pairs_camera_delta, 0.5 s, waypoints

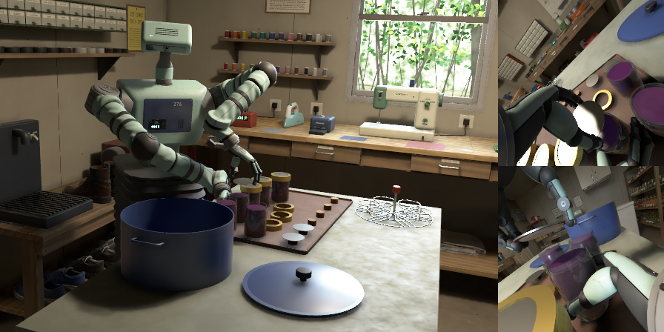R -26 145 1709, 77 49 -41, -54 16 -82, 81, tips 13 -9 104, 20 89 104, 5 89 105. L -16 47 1692, -4 97 22, -98 -8 16, 61, tips 13 -1 104, 20 -74 105, 5 -74 105. Base. Camera 571, 5 -97 -23

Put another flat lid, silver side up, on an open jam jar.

R: position x=+0 y=+0 z=+0 thumb thumb_x=+0 thumb_y=+0 thumb_z=+0 index index_x=+0 index_y=+0 index_z=+1 middle middle_x=+0 middle_y=+1 middle_z=+0 | L: position x=-12 y=-3 z=-1 rotation rx=+0.2 ry=+0.1 rz=+0.2 grip=-2 thumb thumb_x=+0 thumb_y=-1 thumb_z=+0 index index_x=+0 index_y=+1 index_z=+0 middle middle_x=+0 middle_y=+0 middle_z=+0 | base forward=+0 left=+0 turn_left=+0.0
